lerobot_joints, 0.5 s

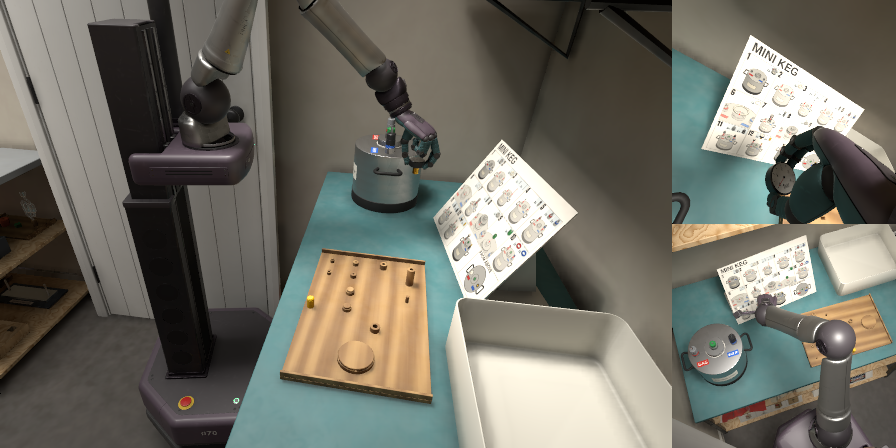R joints 23 32 29 105 107 -31 -95, 592 -42 1009, 0 0 -100, 89 -45 0, 33, tips 15 22 124, 24 70 125, 6 70 125, -10 43 56, -22 42 51. Torso joints 736. Base. Camera 290 -996 1394, 9 85 -51, 100 -8 4
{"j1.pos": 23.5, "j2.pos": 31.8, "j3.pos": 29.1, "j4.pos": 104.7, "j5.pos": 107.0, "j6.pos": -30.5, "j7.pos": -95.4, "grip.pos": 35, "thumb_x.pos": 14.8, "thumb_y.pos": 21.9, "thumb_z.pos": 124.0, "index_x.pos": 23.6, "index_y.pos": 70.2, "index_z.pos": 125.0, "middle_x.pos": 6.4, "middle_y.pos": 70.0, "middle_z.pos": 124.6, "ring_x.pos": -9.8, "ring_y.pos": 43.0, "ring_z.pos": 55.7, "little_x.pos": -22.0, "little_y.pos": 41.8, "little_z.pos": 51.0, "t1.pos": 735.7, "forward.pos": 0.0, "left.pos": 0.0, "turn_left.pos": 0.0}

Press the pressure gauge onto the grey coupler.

{"j1.pos": 15.7, "j2.pos": 31.0, "j3.pos": 39.5, "j4.pos": 98.4, "j5.pos": 114.5, "j6.pos": -39.8, "j7.pos": -105.2, "grip.pos": 19, "thumb_x.pos": 15.8, "thumb_y.pos": 38.0, "thumb_z.pos": 120.1, "index_x.pos": 22.5, "index_y.pos": 61.9, "index_z.pos": 123.1, "middle_x.pos": 6.3, "middle_y.pos": 62.8, "middle_z.pos": 122.5, "ring_x.pos": -9.9, "ring_y.pos": 42.9, "ring_z.pos": 55.7, "little_x.pos": -21.7, "little_y.pos": 41.8, "little_z.pos": 51.0, "t1.pos": 735.7, "forward.pos": 0.1, "left.pos": 0.0, "turn_left.pos": 0.0}
